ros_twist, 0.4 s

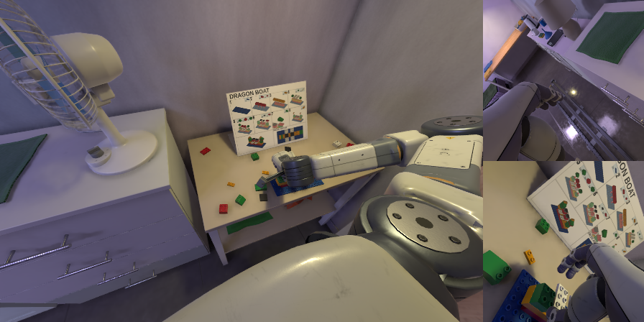R 387 -373 93, 4 -34 -94, 97 -23 12, 51, tips 14 14 124, 24 80 125, 6 80 125, -10 40 62, -21 39 57. L 323 242 522, -5 4 -100, -45 -89 -2, 96, tips 15 12 123, 21 -106 124, 4 -106 125, -13 -107 122, -28 -104 102. Base. Head -29 48. Camera 118 -38 601, 58 -33 -74, -49 -87 0

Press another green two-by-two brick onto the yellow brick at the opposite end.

right_twist: {linear: {x: 0.189, y: 0.003, z: -0.005}, angular: {x: 0.35, y: 0.06, z: 0.15}}
right_gripper: {position: 0.050}
right_thumb: {thumb_x: 0.000, thumb_y: 0.000, thumb_z: 0.000}
right_index: {index_x: 0.000, index_y: 0.000, index_z: 0.000}
right_middle: {middle_x: 0.003, middle_y: -0.002, middle_z: 0.002}
right_ring: {ring_x: 0.000, ring_y: 0.000, ring_z: 0.005}
right_little: {little_x: 0.000, little_y: 0.002, little_z: 0.003}
left_twist: {linear: {x: 0.000, y: 0.000, z: 0.000}, angular: {x: 0.00, y: 0.00, z: 0.00}}
left_gripper: {position: 0.096}
left_thumb: {thumb_x: 0.000, thumb_y: 0.000, thumb_z: 0.000}
left_index: {index_x: 0.000, index_y: 0.000, index_z: 0.000}
left_middle: {middle_x: 0.000, middle_y: 0.000, middle_z: 0.000}
left_ring: {ring_x: 0.000, ring_y: 0.000, ring_z: 0.000}
left_little: {little_x: 0.000, little_y: 0.000, little_z: 0.000}
cmd_vel: {linear: {x: 0.000, y: 0.000}, angular: {z: 0.000}}
head: {pan: 0.00, tilt: 0.00}
